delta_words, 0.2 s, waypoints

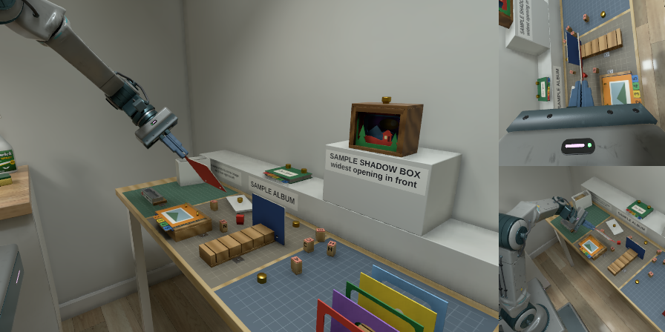R -186 177 794, 69 71 -11, -66 57 -49, 1. Base. Camera 408, 0 26 96, 100 2 0

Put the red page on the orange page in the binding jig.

R left 45 down 27 away 18 tipaway 6 tipright 8 close 1 B500500500
